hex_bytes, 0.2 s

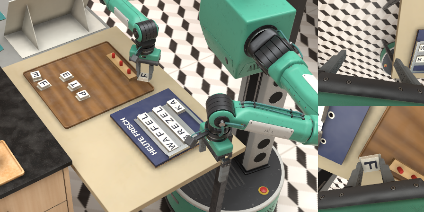R -3 1342 1563, 0 100 0, -97 0 23, 37. L 200 1169 983, 1 100 0, -40 0 92, 110. Base. Camera 1421, 3 69 72, 100 -4 0

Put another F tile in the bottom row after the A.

9265F881780A7FF34ABEE800800800800800800000800800800
